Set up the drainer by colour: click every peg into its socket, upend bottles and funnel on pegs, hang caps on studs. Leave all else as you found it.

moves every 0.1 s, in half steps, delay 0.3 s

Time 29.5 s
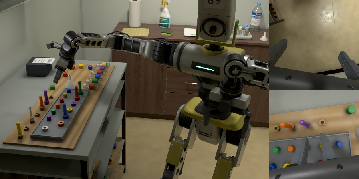C526 R411655582458591501504500600025e481624633 L571640458499600500583500444110e641601446

R485524494500498500500
R496516499
R500506500
hold
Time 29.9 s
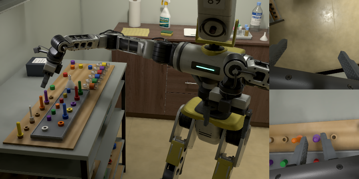C526 R397659575458591499498500600028e473620624 L571640458499600500583500444110e641601446

hold
R500518500
R500536500
R500550502
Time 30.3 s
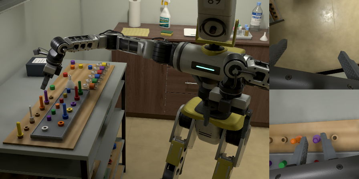C526 R397660575458591499498500600028e473620624 L571640458499600500583500444110e641601446

R500552500
R500544500
R500530500
R500514500
